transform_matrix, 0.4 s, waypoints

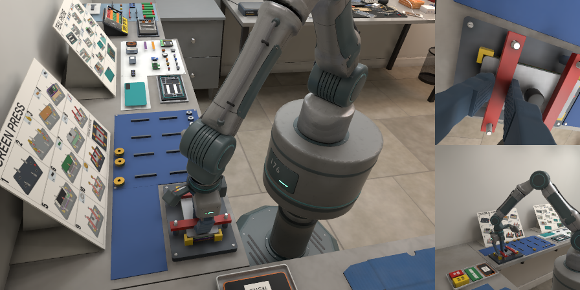R 524 130 46, -5 -14 -99, -28 -95 15, 18. Base. Camera 754 540 657, -41 -65 -64, -87 49 6
matrix: 0.958 -0.284 -0.048 0.524 -0.288 -0.947 -0.145 0.130 -0.004 0.153 -0.988 0.046; gripper: 0.018
base: 0.000 0.000 0.000

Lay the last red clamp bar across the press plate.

matrix: 0.959 -0.278 -0.054 0.524 -0.283 -0.948 -0.145 0.130 -0.011 0.155 -0.988 0.045; gripper: 0.033
base: 0.000 0.001 0.000
